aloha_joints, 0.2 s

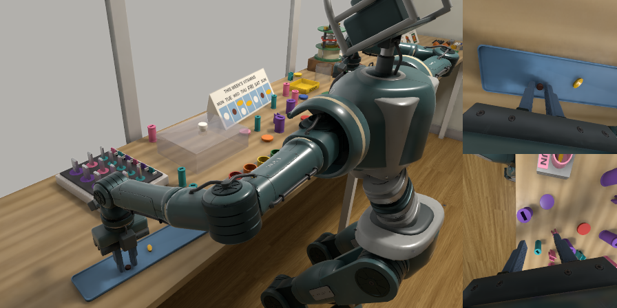R joints 85 97 -74 125 -83 99 -81, 301 -415 152, 0 0 -100, 94 34 0, 54. L joints 83 98 -97 93 -89 76 -14, 318 580 22, 0 -1 -100, -17 -99 1, 21. Torso joints 308. Base. Camera -292 900 685, 58 -65 -50, -74 -67 0
[1.449, 1.704, -1.695, 1.630, -1.561, 1.322, -0.244, 0.19, 1.492, 1.692, -1.292, 2.181, -1.446, 1.732, -1.418, 0.49, 0.308, 0.000, 0.000, 0.000]

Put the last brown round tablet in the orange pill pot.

[1.446, 1.703, -1.698, 1.629, -1.562, 1.316, -0.244, 0.08, 1.491, 1.692, -1.292, 2.181, -1.446, 1.732, -1.418, 0.49, 0.308, 0.000, 0.000, 0.000]
